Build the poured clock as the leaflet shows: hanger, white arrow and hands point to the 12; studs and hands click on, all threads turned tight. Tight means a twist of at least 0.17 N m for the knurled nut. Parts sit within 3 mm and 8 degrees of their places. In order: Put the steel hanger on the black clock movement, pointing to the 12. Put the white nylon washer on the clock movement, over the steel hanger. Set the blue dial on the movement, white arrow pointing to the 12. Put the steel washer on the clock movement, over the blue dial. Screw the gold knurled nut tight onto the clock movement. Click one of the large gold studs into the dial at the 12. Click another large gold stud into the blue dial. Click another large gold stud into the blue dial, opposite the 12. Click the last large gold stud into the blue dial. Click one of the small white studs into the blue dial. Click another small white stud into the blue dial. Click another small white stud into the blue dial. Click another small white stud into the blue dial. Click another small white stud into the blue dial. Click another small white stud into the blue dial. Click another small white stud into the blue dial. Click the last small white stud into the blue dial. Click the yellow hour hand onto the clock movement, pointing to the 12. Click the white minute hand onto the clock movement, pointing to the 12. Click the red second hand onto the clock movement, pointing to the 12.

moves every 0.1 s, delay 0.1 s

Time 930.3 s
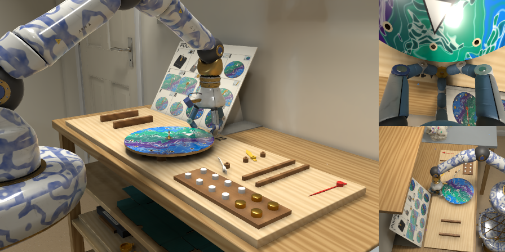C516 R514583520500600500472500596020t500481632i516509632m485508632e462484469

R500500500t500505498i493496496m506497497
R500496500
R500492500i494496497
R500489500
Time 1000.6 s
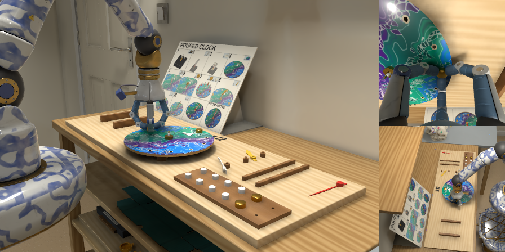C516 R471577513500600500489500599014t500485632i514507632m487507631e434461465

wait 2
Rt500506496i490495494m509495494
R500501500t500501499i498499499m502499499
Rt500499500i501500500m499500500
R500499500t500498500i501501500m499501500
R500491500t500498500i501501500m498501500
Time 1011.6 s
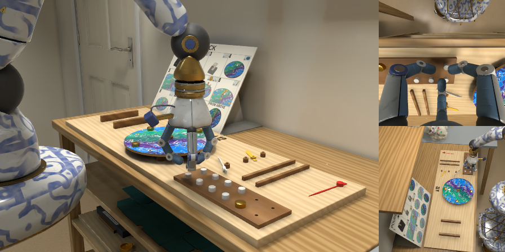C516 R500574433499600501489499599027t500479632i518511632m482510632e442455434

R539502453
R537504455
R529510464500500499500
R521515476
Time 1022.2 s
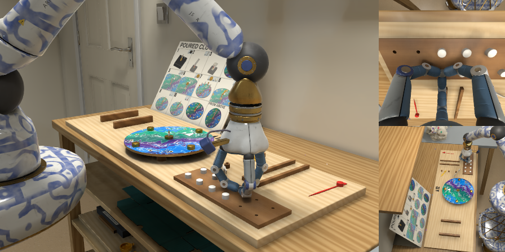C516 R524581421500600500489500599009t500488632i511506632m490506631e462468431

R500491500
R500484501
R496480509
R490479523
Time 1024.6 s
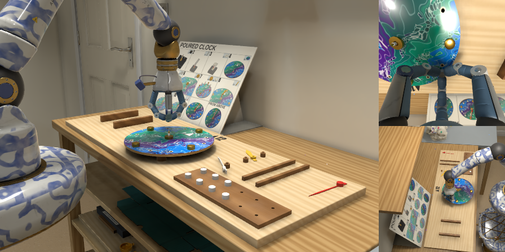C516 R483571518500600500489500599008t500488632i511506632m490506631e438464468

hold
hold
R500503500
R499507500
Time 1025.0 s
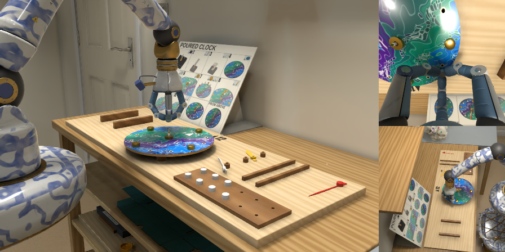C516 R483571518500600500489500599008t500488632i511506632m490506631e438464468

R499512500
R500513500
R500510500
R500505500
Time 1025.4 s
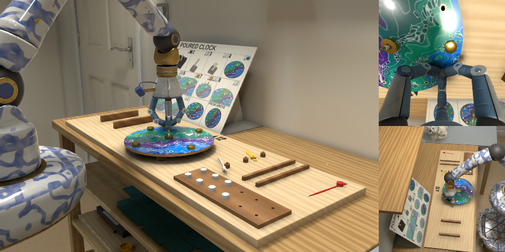C516 R483576518500600500489500599008t500488632i511506632m490506631e439465470

R500502500
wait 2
R500503500
R499505499
R499507499
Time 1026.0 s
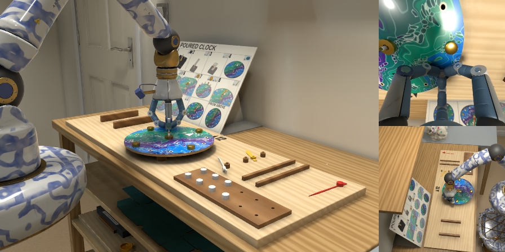C516 R483577518500600500489500599009t500488631i511507632m489507631e439466470

R499508500
R500508500
R500507500
R500502500
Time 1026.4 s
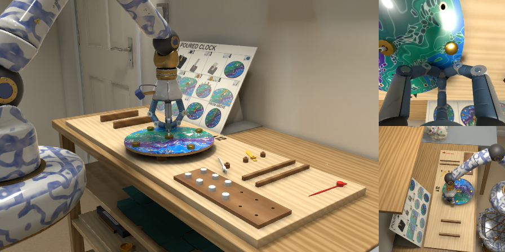C516 R483578518500600501489500599009t500488631i511506631m489506631e440466470

R500497500
R500496500
hold
hold
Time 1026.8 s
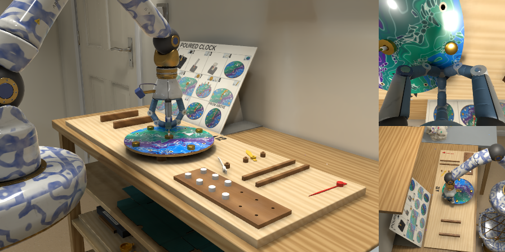C516 R483577518500600500489500599009t500488631i511506631m489506631e439466470

hold
R500500500t500508495i489494492m511494492
R500502500t500500499i499500500m501500500
Rt500499500i501500500m499500500
R500498499t500498500i501501500m498501500
R500491499t500498500i502501500
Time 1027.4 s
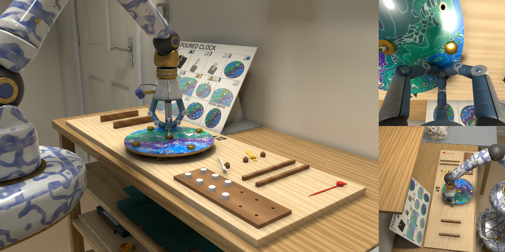C516 R483577518500600500489500599010t500487632i512507632m489507632e439466470

R500484498t500497499i502501499m498501499
R504479488t500496500i503502500m497502500
R509478474
R515486457t500498501i502501501m498501501
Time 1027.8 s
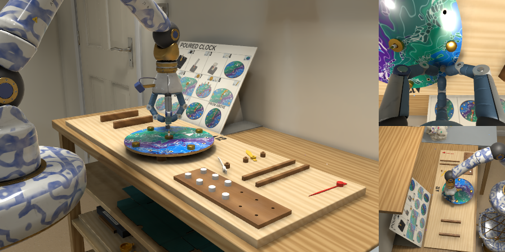C516 R484572516500600500489500599016t500484631i514508632m486508631e438463467

R518495446
R521500440
R521501439
R521501439
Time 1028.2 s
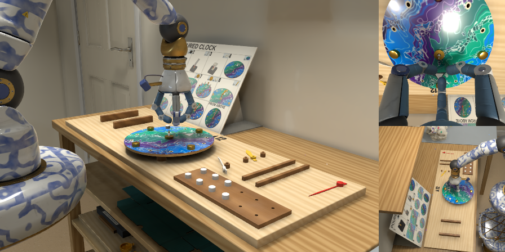C516 R490568495500600501489499599020t500482632i516509632m485509632e438458456

R520501439m499501500
R520501439
R520502439
R521505439
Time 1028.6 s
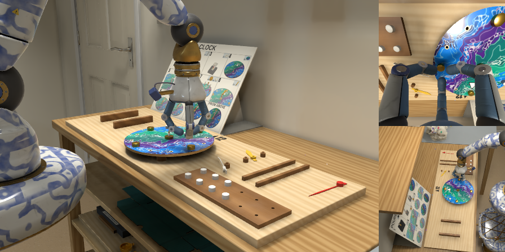C516 R500569465500600500489500599021t500481632i516509632m484510632e440455443

R521507440500500500500
R521508440e516506486
R520507439
R520507439
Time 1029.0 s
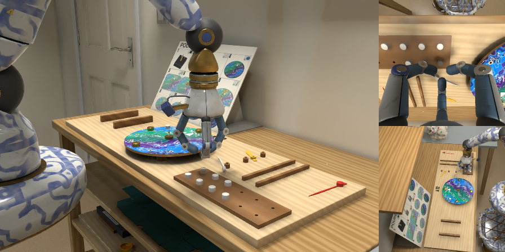C516 R507571442500600501489499599021t500481632i516509632m484510632e445457438

R520509442
R516514454
R511518469
R505517484
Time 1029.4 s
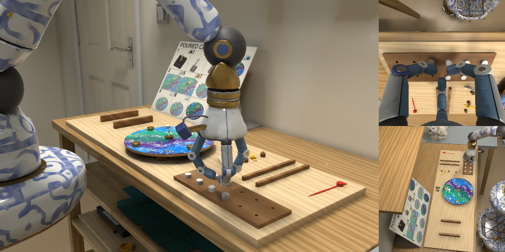C516 R514576419500600501489499599021t500481632i516509632m484510632e453461430

R501514495
R500507500
hold
hold
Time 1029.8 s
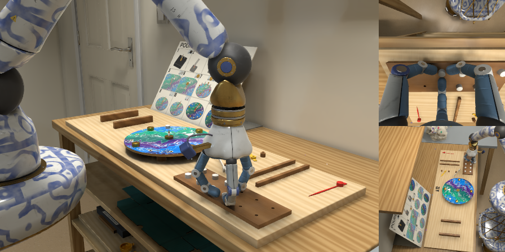C516 R516581414500600500489500599021t500481632i516509632m484510632e457464428

hold
Rt500505500i496498500m504498500
hold
Rt500505500i496498500m504497500
Rt500504500i496497500m504497500
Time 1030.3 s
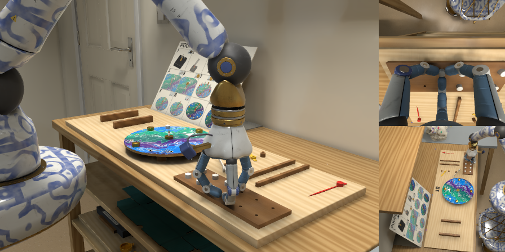C516 R516581415500600500489500599014t500486632i513507633m487508632e457464428

Rt500504500i496497500m504497500
Rt500502498i496498497m503498497
Rt500508493i488493489m511493490
Rt500513489i481489482m518489483
Rt500515488i480489481m520489482
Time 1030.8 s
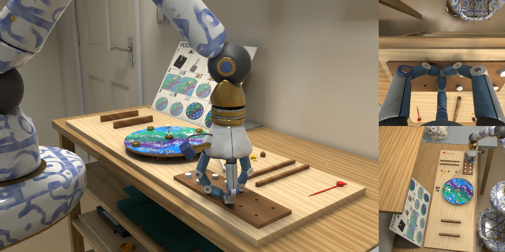C516 R516581415500600500489500599009t500488632i511506632m489506632e457464428

R500500500t500514489
hold
Rt500514489
R500499500
R500497500
R500492500
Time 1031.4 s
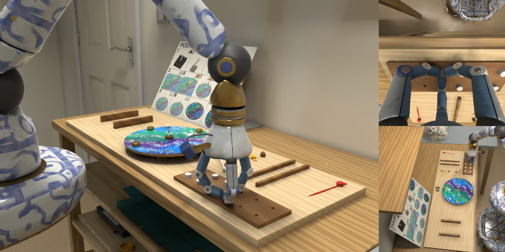C516 R516581415500600500489500599008t500488631i510506632m489506631e457464428

R500485500
R498480509
R495478524
R492483540500501501500
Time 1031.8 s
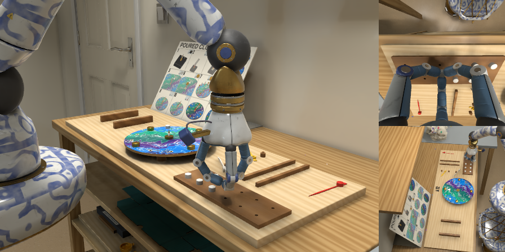C516 R515575417501600500489500599008t500488631i510506632m489506631e454462429

R488490553500502501500
R487494560500502500500
R487495562500502500500
R487496561500502500500
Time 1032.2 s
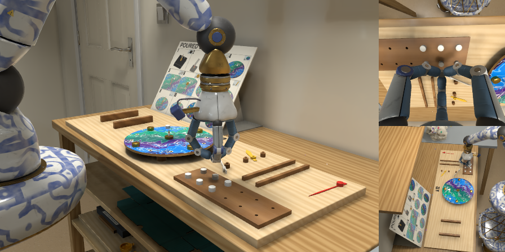C516 R511570440501600500492500600008t500488631i510506632m489506631e447458436

R487497561500502501500
R486497562501502501500
R487497562501502500500
R487498562500502500500
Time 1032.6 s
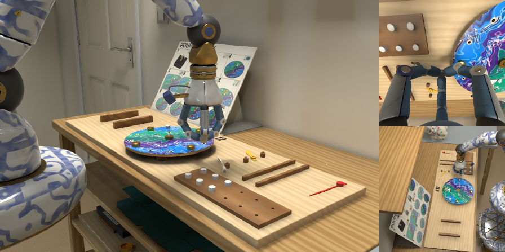C516 R506569466500600500495500600008t500488631i510506632m489506631e444458446

R487499562500502500500
R486500561501502500500e496509528
R486500561501502500500
R487500559501502500500
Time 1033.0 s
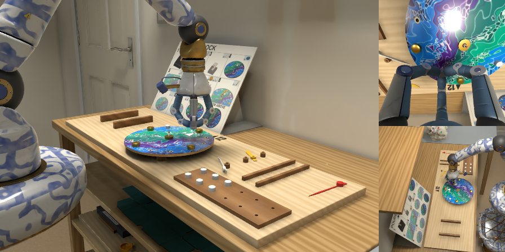C516 R500568493500600500498500600008t500488631i510506632m489506631e443461457

R489501553501502500500
R491503541501502500500
R494508527500502500500
R497509514
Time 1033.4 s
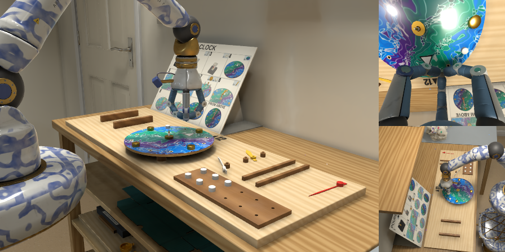C516 R496569513500600500501500600008t500488631i510506632m489506631e443466467

R499505506
R500500501501500499500
hold
hold
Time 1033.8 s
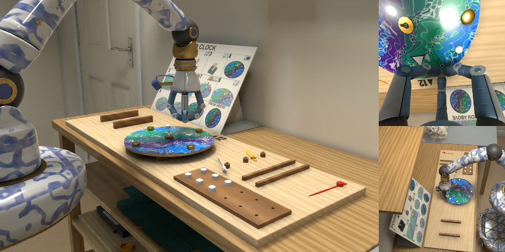C516 R496571516500600500502500600008t500488631i510506632m489506631e443468470

R500504500
R500508500
R500512500
R500513500
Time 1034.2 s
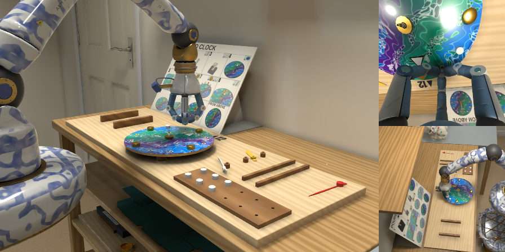C516 R496573516500600500502500600008t500488631i510506632m489506631e444468470

R499510500
R499505500
R500502500
hold
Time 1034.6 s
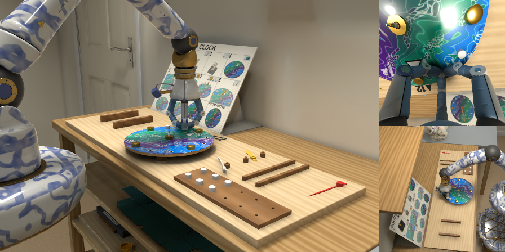C516 R496577516500600500502500600008t500488631i510506632m489506631e445470471

hold
R500503500
R499505500
R499507500
R499508500
R500508500
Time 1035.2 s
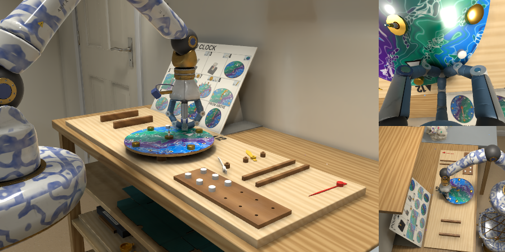C516 R496577516501600500502500600009t500488631i510506631m489506631e445470471

hold
R500502500
R499497500
R500496500
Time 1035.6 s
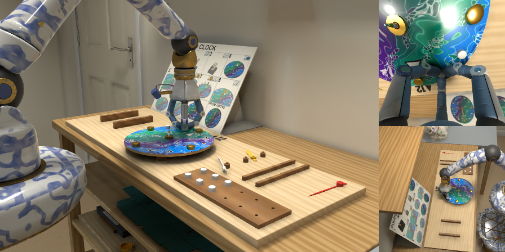C516 R496577516500600500502500600009t500488631i510506631m489506631e445470471

hold
hold
R500499500
hold
hold
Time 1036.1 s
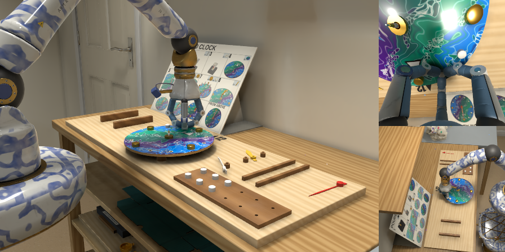C516 R496577516500600500502500600008t500488631i510506632m489506631e444470471

R500501500t500513491i482490485m517490486
R500502500t500506497i492495495m508496495
Rt500499500i500500501m501500500
R500498500i501501500m499501500
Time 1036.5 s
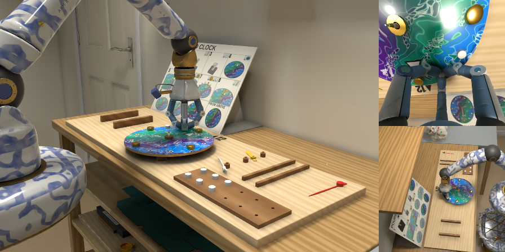C516 R496577516500600500502500600009t500488632i510506632m489506632e445470471

R500492500t500498500i502501500m498501500
R501484498t500498499i502501499m498501499
R503479488t500496500i504502500m497502500
R507478475500499500500t500496500
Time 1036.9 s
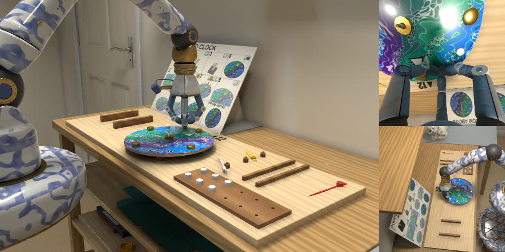C516 R496573515501600500502500600014t500485631i513507632m487507631e444468470

R511486459500497501500t500497501
R515495447500497501500m499501501
R517501442500497500500
R517501441500497500500
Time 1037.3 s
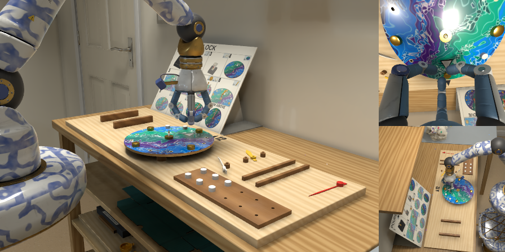C516 R501568497500600501498499600020t500482632i516509633m485509632e443463461

R517501440499497500500m499500500
R517501440499497500500
R516503441500497500500
R516506441500498501500
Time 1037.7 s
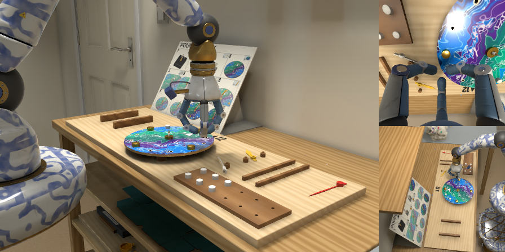C516 R507569471501600501494499600021t500481633i516509633m484509632e445459450

R517508441499498500500
R517508442499497500500e512504484
R516508442e514505483
R516510444500499500500e515507482
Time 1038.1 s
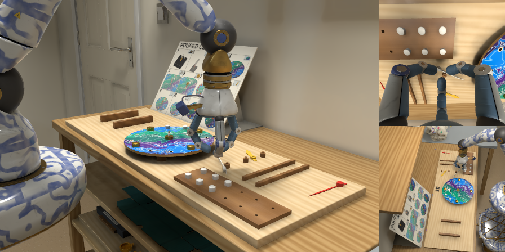C516 R514572446500600500490500599021t500481633i516509633m484509632e449460441

R513515455
R508520470
R504518486
R501513495
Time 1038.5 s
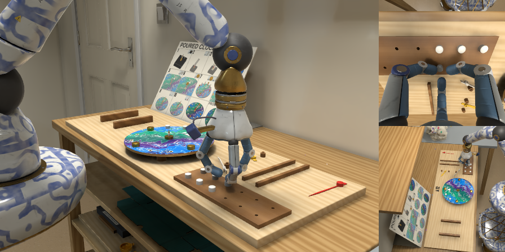C516 R518579429499600501489499599021t500481633i516509633m484509632e456464434

R499507500
hold
hold
hold
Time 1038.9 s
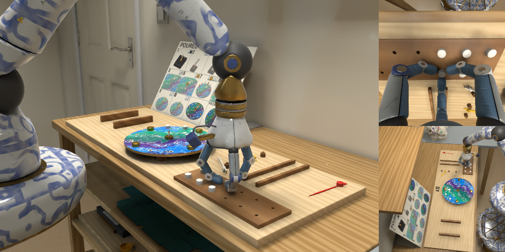C516 R518581429500600500489500599021t500481633i516509633m484509632e458465434

Rt500505500i496498500m504498500
R501499500
Rt500505500i496498500m504498500
Rt500504500i496497500m504498500
Rt500504500i496497500m504498500
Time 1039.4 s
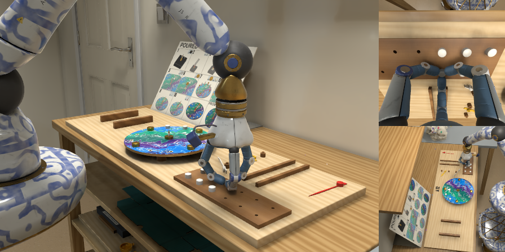C516 R518581429500600500489500599012t500487633i512507633m487507633e458465434

Rt500502498i496498497m504498497
Rt500508493i488493489m512493490
Rt500514488i481489481m519489482
Rt500515488i480488480m520489481
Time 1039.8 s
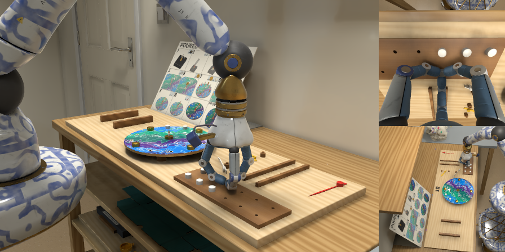C516 R518581429500600500489500599009t500488632i511506632m489506632e458465434

Ri480488481m520489482
R500500500t500511492i483490486m516491487
Rt500510493i485491488m514492489
R500499500
R500497500
R500492500
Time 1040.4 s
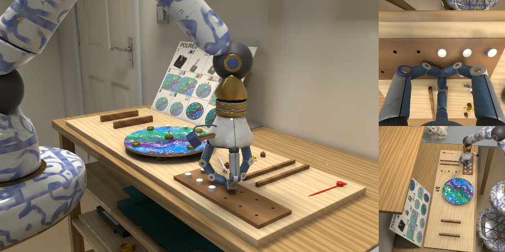C516 R518581429500600500489500599008t500488632i511506632m489506632e458465434

R500484501
R494479508
R484479521500501500500
R473483535500502500500
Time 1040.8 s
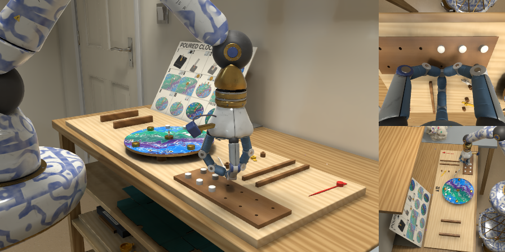C516 R518575430500600500489500599008t500488632i511506632m489506632e454462434

R465489545500504500500t500511492i484491486m515491487
R461494550500505501500t500512491i482490484m517490485
R460495552500505501500t500514489i481489482m519489483
R460495552500505501500i480488481m520489482
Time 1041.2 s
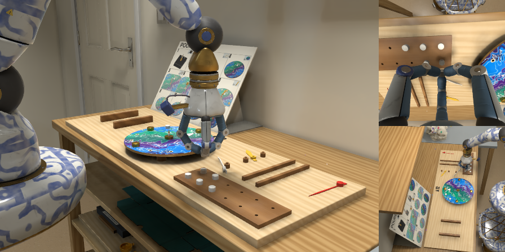C516 R504570448501600500494500600008t500488632i511506632m489506632e442456440

R459495552500505501500
R459497552500505501500
R459499552500505501500
R460499551500505500500
